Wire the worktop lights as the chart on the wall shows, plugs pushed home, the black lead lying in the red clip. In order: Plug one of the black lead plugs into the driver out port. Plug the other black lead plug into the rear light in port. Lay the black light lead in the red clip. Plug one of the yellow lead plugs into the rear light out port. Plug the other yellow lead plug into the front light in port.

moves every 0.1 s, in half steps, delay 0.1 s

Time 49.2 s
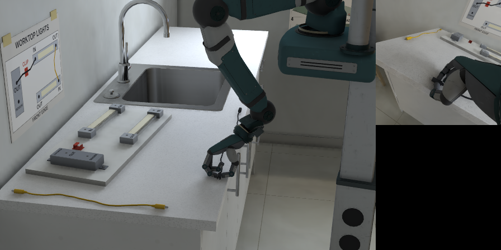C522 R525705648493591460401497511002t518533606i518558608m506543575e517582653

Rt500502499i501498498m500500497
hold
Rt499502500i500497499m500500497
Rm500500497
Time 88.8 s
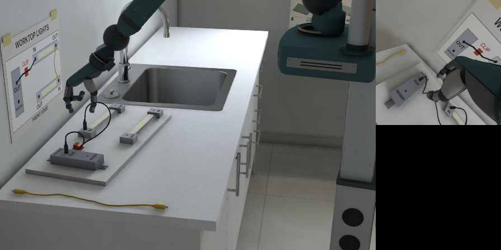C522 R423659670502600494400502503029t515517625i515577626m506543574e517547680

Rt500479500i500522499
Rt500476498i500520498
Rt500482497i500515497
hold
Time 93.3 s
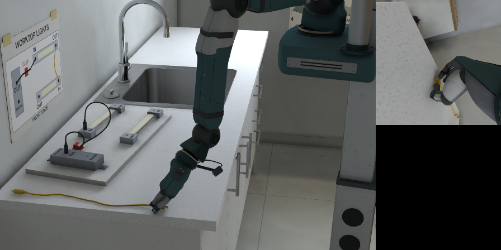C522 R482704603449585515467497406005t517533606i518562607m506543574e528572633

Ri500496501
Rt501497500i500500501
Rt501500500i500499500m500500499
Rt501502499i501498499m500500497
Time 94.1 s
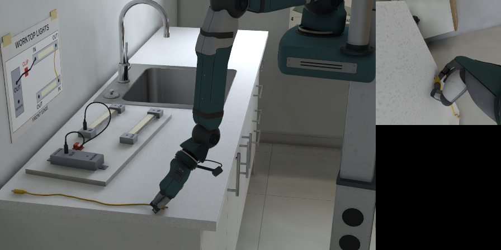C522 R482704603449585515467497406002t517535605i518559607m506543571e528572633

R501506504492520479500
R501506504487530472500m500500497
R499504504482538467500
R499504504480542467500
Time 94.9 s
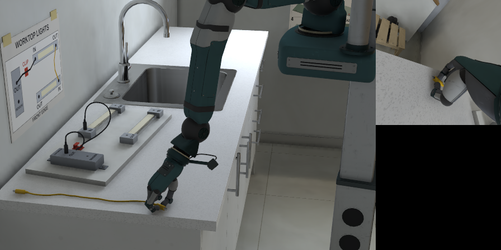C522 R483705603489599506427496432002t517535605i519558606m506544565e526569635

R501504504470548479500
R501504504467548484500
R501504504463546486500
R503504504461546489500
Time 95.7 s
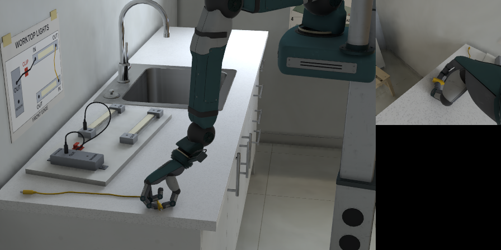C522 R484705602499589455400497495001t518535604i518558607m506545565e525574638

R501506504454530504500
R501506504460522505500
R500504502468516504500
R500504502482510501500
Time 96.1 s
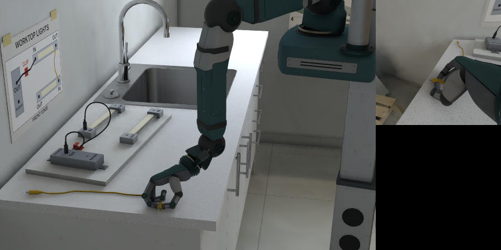C522 R483705601486570431402497517002t518535605i518558607m506545564e525583638

hold
R500504502498500500500
hold
hold
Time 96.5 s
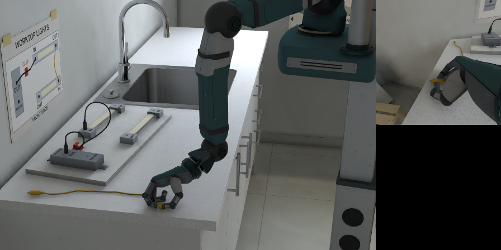C522 R483704601482565426402497521002t518535605i518558607m506545564e525586638

hold
hold
Rt500504499i501496499m500500501
Rt501510496i502491496
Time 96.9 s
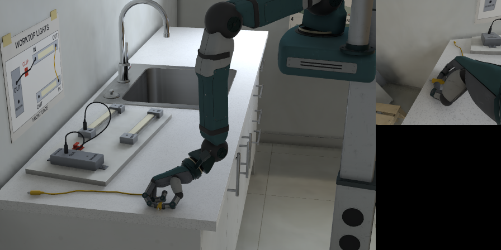C522 R483704601482565426402497521002t518535605i518558607m506545564e525586638

Rt501516492i503485492
R502500500t501517490i503484490m500500499
R509480505t501517490
R519458513i503484490
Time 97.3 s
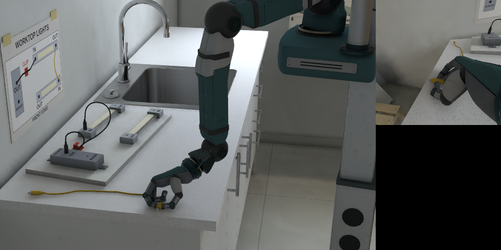C522 R483704601482565426402497521000t518536606i519557607m506545564e525586638

R544452531t501514493i503487493m500501499
R570462549498502500500
R581468557t501516491i503485491
R585470558t502517489i504484489
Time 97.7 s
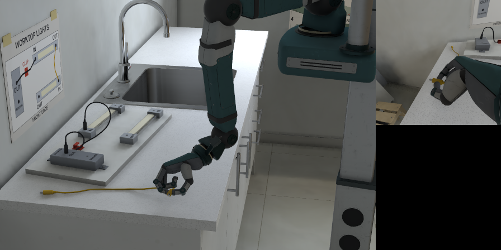C522 R492696608482564426402497522000t518536606i518557607m506545563e524577638

R585472558500500500500
R586472560500502500500
R582472563498504500500
R575474570498506500500
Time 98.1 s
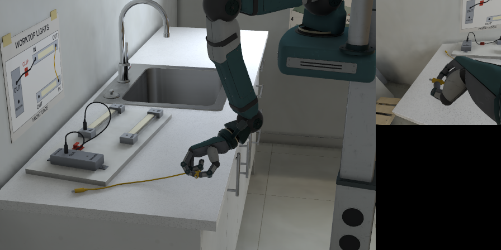C522 R511689621481565426403497523000t518536606i518557607m506545563e523575639

R559476581500514500500
R539480593500522500500
R514484601498530500500
R494490603500534500500
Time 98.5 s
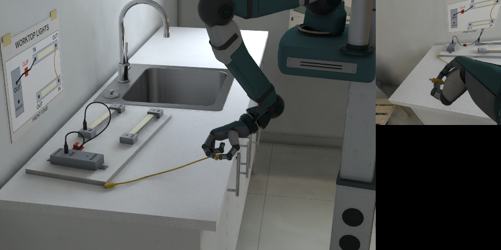C522 R523684638473565429406497533000t518536606i518557607m506545563e519580647

R480492603500538500500
R476494604500540500500
R478496605500540500500
R480498605500538502500
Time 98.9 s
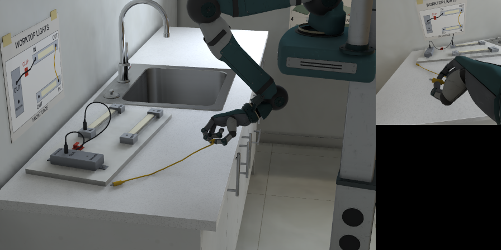C522 R519682660455564438418498557000t518536606i518557607m506546563e512582669

R482498603500538502500
R485498598500536500500
R488500583502528500500
R491500563502520500500
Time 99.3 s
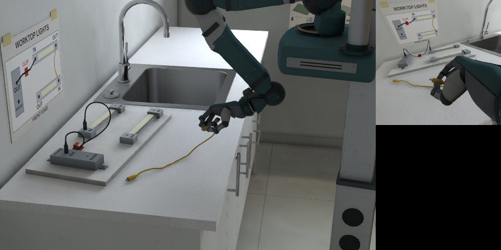C522 R515681683440564452437498577000t518536606i518557607m506546563e512581692

R496500535500512500500t501515491i503485491
Rt501511494i502488494m500500499
Rt500507496i501492496
hold
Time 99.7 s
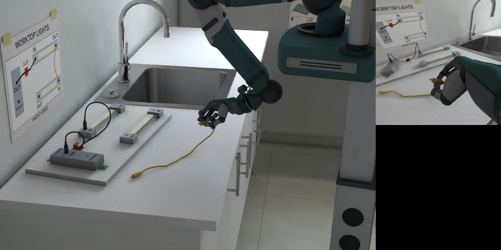C522 R513681691435564459445498583000t518536606i518557608m506546563e513580701

hold
R499498527502508500500
R496498556504516499500
R492498583506524499500
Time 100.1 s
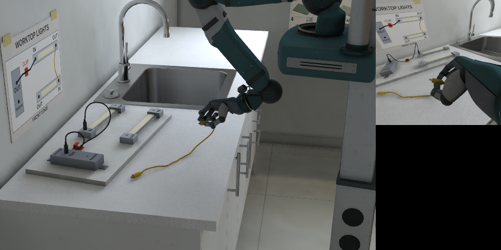C522 R513681693434564461447497585001t518535606i518557608m506545562e513579703

R491498599506528497500
R492498605506528497500
R493498607508526497500t501510495i502491495m500500501
R493498609508524497500t501512494i502489494
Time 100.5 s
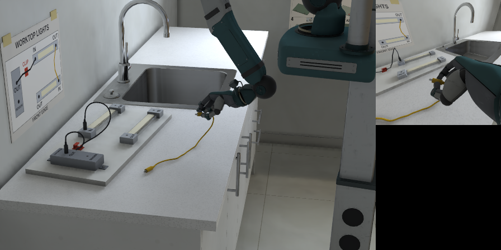C522 R511681713429567476463494593001t518535606i518557608m506545562e519574720

R493498611508524497500t501513493i502488493
R495498609505522495500t502515491i503486491
R493496609505520495500t502517490i502484490
R493496609507518495500t503518489i499484489
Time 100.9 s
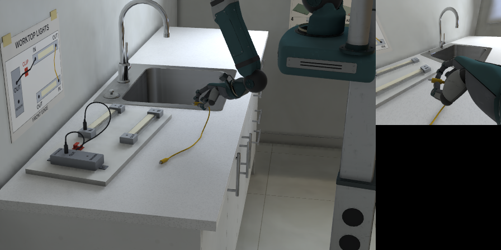C522 R509681737428569491479491597001t517535606i523557608m506545563e528567734

R495496609507516495500i502484489
R495496611505516495500
R495498611505514495500
R493498609505512495500
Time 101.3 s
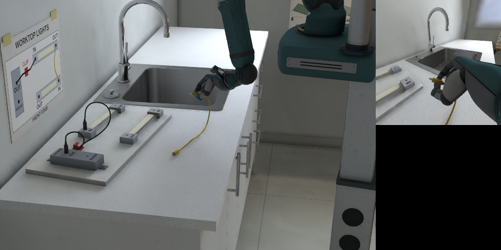C522 R507680761430571503491487599000t517536606i519557607m506545563e537562743

R491498609507510493500
R482496607512502488500
R469494599517494481500
R449494568523480471500
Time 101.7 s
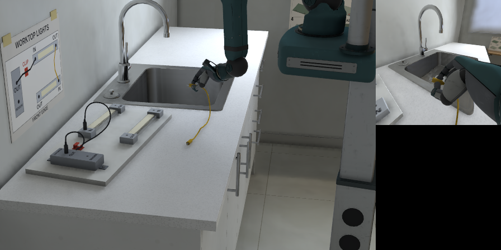C522 R504680784435575511496482598000t517536606i519557607m506545563e544560749

R435494536528468465500
R431494510532464464500
R428494495533462466500
R427494489533460466500
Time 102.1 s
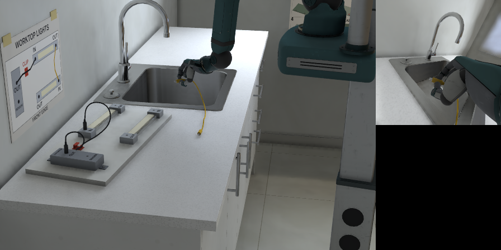C522 R492679794451586515470467589000t517536606i519557607m506545563e542559747

R427496489534462465500
R427496487535462467500
R426496485535462469500
R428496482535462469500
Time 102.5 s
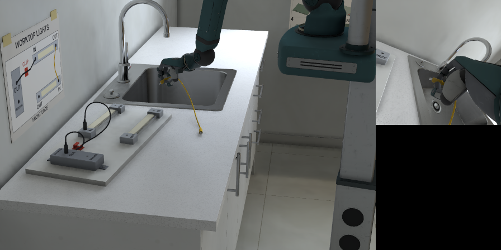C522 R477679793468591526437459566000t518536606i519557607m506545563e536560742

R431500480534464472500
R435502475534466474500
R436502473532466476500
R440502472533468478500
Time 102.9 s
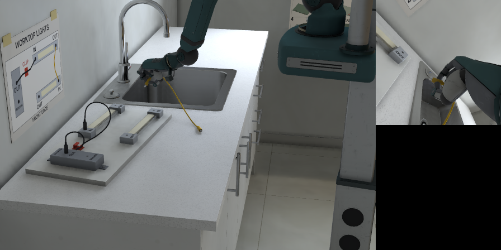C522 R462679789479588543414462534000t518536606i519557607m506545563e530563736

R444506471531470480500t503516491i503486491
R446506469529470481500t503514492i503487492
R447508467529472481500t502510495i502491495m500500499
R449508466529472483500t501507496i501493496
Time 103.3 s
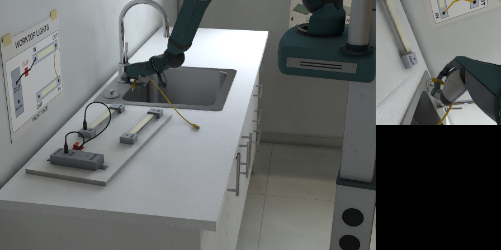C522 R450680784481579558404473505000t518536606i519557607m506545563e526567731

R451508464530472485500t501509496i501492496
R451508464530472485500t501508496i501493496
R456512467526476485500m500500501
R467526475519482491500
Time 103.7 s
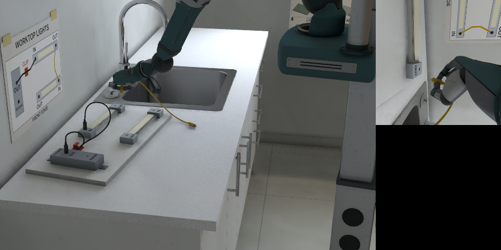C522 R439681778477568570403487480001t518536606i518557608m506545562e522573726

R481536485511490496500
R493526493i502492495
Ri501493496
R500500498500500500500
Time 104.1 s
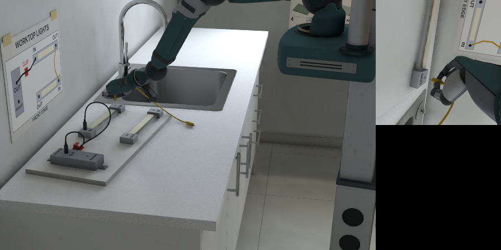C522 R434687775473562574405495470001t518536606i518557608m506545563e521581723

R500498498
hold
hold
hold
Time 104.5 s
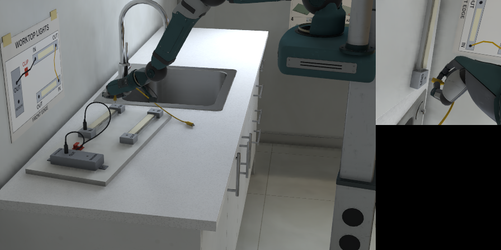C522 R434687774473562574405495470001t518536606i518557608m506545563e521581723

hold
hold
hold
hold
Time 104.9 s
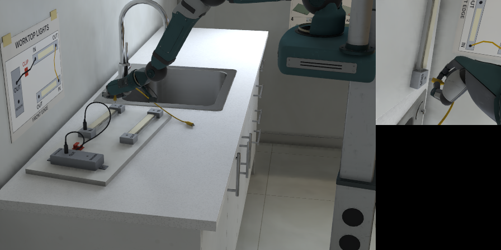C522 R434687774473562574405495470001t518536606i518557608m506545563e521581723

R500504500506496499500
R500510500512494500500
R500514500510496500500
R500516500504498499500
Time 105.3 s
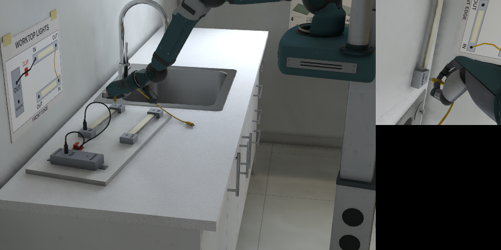C522 R434687774472559576405496468001t518536606i518557608m506545563e521582723

R500514500
R500512500
Ri501492496
Rt502510495i502490495
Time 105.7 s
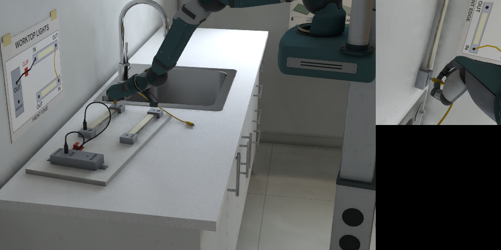C522 R434690775471557577406497467001t518536606i518557607m506545563e521586723

R500506500t502512494i502488494
Rt503514492i503487492
Rt503516491i503486491
Rt503517490i504484490
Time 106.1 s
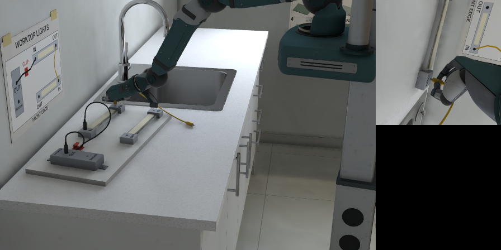C522 R434690775471557577406497467000t518536606i518557607m506545563e521586723

hold
hold
R502512500
R504518499
R504522497
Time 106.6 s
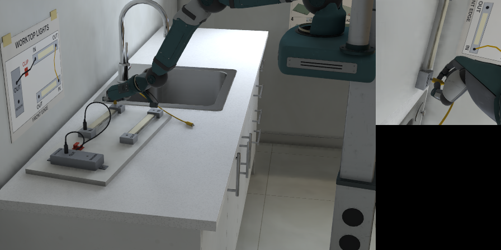C522 R434690775471557577406497467000t518536606i518557607m506545563e521586723

R502524500
R502528500
R504530499
R502528500
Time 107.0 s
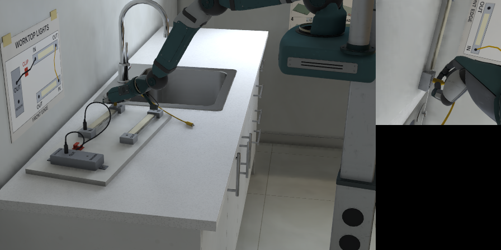C522 R434692774471557577406496467000t516536605i519557607m506545563e521589722

R502532500
hold
hold
hold
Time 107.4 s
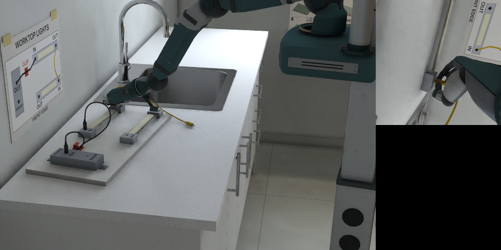C522 R434693774471557577406496467000t514536605i519557607m506545563e521590722

hold
R504516501
R504508501
R502498502
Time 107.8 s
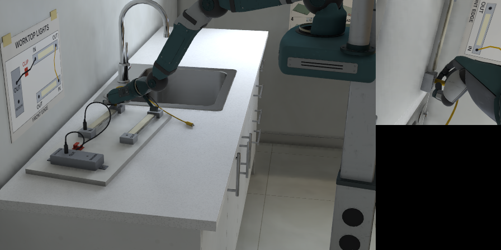C522 R434693774471557577406496467000t514536605i519557607m506545563e521590722

R502492500
R502496500
R502500502t503516491i503486490
Rt503515492i503486491
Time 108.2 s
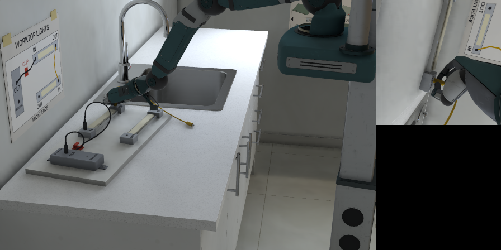C522 R434693774471557577406497467000t516536606i518557608m506545563e521588722

R502502500t502513493i503488492
Rt502514492i502487491
Rt503513493i503488492
Rt502508496i502492495m500500499
Rt501503499i500497498m500500499
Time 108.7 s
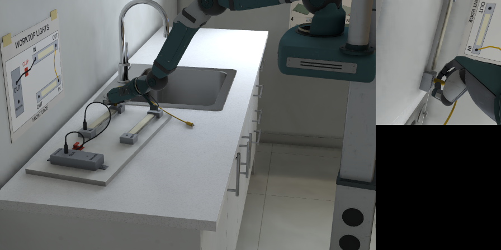C522 R434693774471557577406497467000t516536605i519557608m506546563e521588722

Rt500499500i500501500m500500501
Rt500496502i499502500m500500501
Rt500494502i499504500
Rt499487500i498513499m500499505
